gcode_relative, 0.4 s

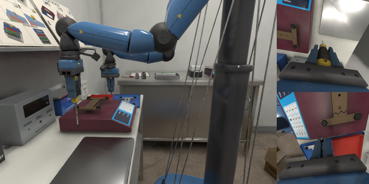R 457 -229 134, 0 1 -100, 97 -24 0, 8. L 592 99 205, 0 0 -100, 24 97 0, 32. Base. Camera 463 740 363, -16 -96 -25, -99 17 -1

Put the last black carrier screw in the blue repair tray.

T1 G91 G1 X-55.1 Y-70.5 Z-26.0 A-0.1 B0.2 C1.2 S0.0
T2 G91 G1 X0.0 Y0.0 Z0.0 A0.0 B0.0 C0.0 S0.0
